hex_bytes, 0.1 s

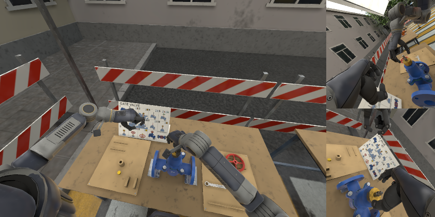R 54 581 308, 0 100 0, -41 0 91, 61, tips 15 9 124, 24 85 125, 7 85 125, -10 40 66, -22 39 59. L -124 518 391, 44 89 9, -87 45 -19, 13, tips 18 -27 107, 17 -67 107, 6 -43 74, -10 -40 66, -22 -39 59. Base. Camera 1640, 0 70 71, 100 0 0

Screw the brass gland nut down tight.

7E17EE7B58008008005AA800800800800800800800800800800800800800800800800800800800800800DC3800800800800800800800800800800800800800800800800800800
